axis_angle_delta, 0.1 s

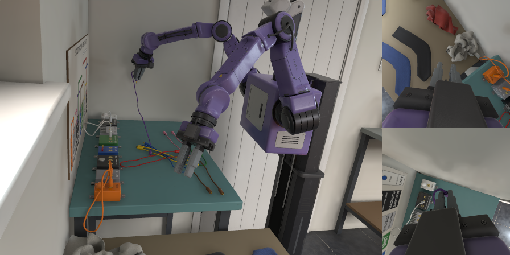R 606 -456 1070, 25 -38 -89, -84 -54 0, 10. L 466 445 993, 34 42 -84, 77 -64 -1, 20. Base. Camera 589 1173 1349, -17 -94 -31, -98 14 11

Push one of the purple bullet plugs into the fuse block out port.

right position: 2.0 0.2 4.7; rotation: -0.27 -0.20 0.94 8.2; gripper: 0.0
base: 0.0 0.0 0.0
